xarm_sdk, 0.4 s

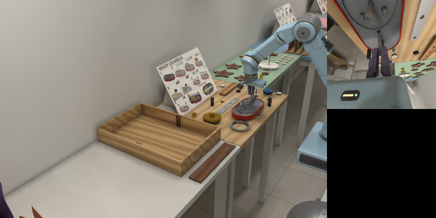R 514 10 955, 1 -17 -98, 100 1 0, 6. Base. Camera -121 1568 1702, 56 -70 -46, -79 -61 -4
arm.set_servo_cartesian([514.0, 9.6, 954.9, 179.8, 9.9, 90.6])
arm.set_gripper_position(72)
base.move(0.0, 0.0, 0.0)

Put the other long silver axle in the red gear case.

arm.set_servo_cartesian([513.2, 10.3, 952.2, 179.9, 9.9, 90.7])
arm.set_gripper_position(4)
base.move(0.0, 0.2, 0.0)
